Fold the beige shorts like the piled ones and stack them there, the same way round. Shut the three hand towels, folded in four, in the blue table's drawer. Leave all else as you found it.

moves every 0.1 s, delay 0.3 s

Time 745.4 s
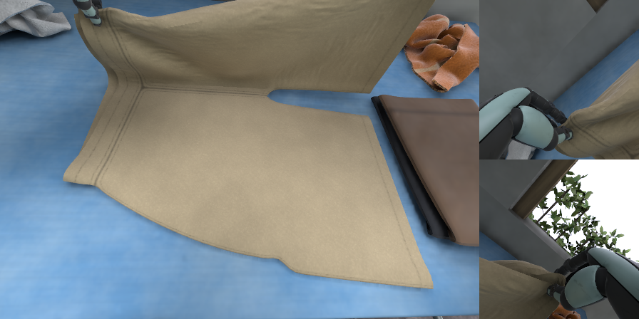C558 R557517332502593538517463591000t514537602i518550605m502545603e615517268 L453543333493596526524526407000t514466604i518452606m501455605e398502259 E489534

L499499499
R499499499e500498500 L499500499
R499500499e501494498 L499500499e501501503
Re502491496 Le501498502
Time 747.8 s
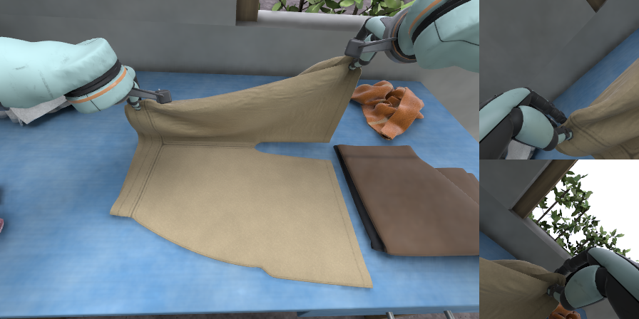C549 R553548350501593538516463591000t514537602i518550605m503544603e615529277 L449574350493597525525526407000t514466604i518452606m501455605e399520273 E489534

R495497505501498500500 L495497500500499500500 B496504494
R494497506501498500500 L494498500501498500500 B495505491
R493497508500498500500 L494497501501497500500 B494506490
R492498511500498500500 L493498502500497500500 B493507488
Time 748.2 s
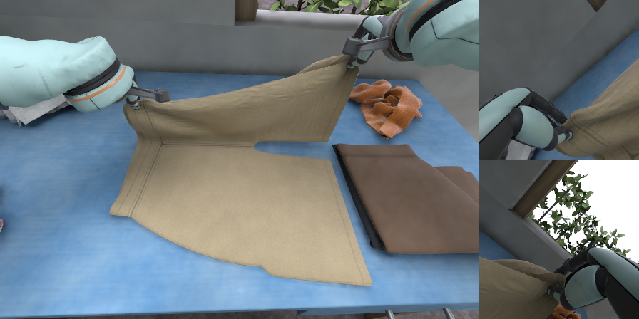C550 R552548352501593537515463592000t514537602i518550605m503544603e614529278 L448574350493597525526526407000t514466604i518452606m501455605e399520272 E489534

R491498512501497500500 L491499502500497500500 B493509487
R490497512501497500500 L490498502500497500500 B492510485
R488497513500497500500 L489498502500497500500 B491510484
R488497514500496500500 L490498502500497500500 B491511483
